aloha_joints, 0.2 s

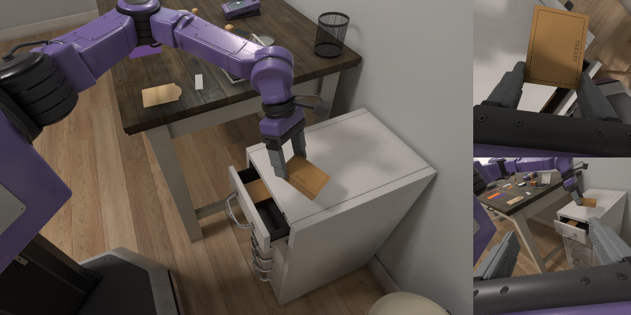R joints 148 69 23 134 30 -46 83, 360 -71 894, -4 99 -13, 100 3 -4, 94. L joints 102 95 71 109 75 74 -25, 467 437 708, 31 -22 -92, -31 -94 12, 69. Torso joints 532. Camera 543 18 1212, -30 59 -75, 92 39 -6
[1.773, 1.665, 1.248, 1.911, 1.305, 1.293, -0.443, 0.73, 2.586, 1.198, 0.407, 2.341, 0.532, -0.809, 1.445, 1.00, 0.532]

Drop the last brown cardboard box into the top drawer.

[1.807, 1.606, 1.296, 1.883, 1.254, 1.527, -0.340, 0.70, 2.587, 1.198, 0.406, 2.341, 0.532, -0.809, 1.446, 1.00, 0.532]
